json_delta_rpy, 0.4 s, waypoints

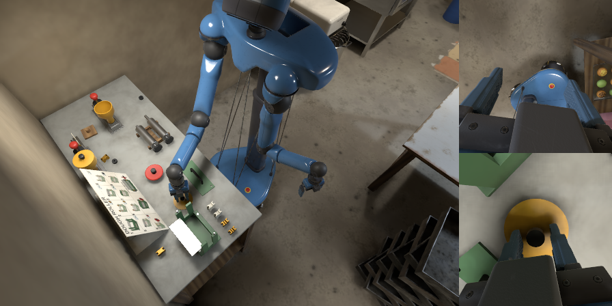R 585 126 38, 9 18 -98, 89 -45 0, 42. L 35 524 55, -1 9 -100, 94 -34 -4, 94. Base. Camera 728 675 1380, -33 -39 -86, -78 63 1

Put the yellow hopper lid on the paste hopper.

{"right": {"position": {"x": -0.2, "y": -0.2, "z": -2.1}, "rotation": {"roll": 0.2, "pitch": -0.2, "yaw": -0.2}, "grip": 0.16}, "left": {"position": {"x": 0.2, "y": -0.5, "z": -0.4}}, "base": {"forward": -0.1, "left": 0.5, "turn_left": 0.0}}
